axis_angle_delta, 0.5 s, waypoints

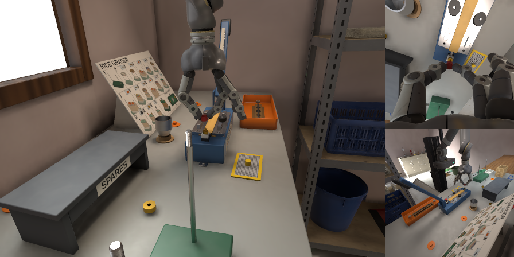R 523 -217 145, 0 0 -100, -99 -14 0, 12, tips 0 -19 175, 30 94 176, 0 16 177, -30 97 176. Base. Camera 482 397 356, 11 -91 -39, -99 -11 -4

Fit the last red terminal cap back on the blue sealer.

position: -0.3 0.3 -1.3; rotation: 0.05 -0.25 -0.97 0.7; gripper: 0.0; thumb: 0.0 0.7 -0.2; index: 0.0 0.1 0.0; middle: 0.0 -1.0 -0.4; ring: 0.0 0.0 0.0
base: 0.0 0.0 0.0
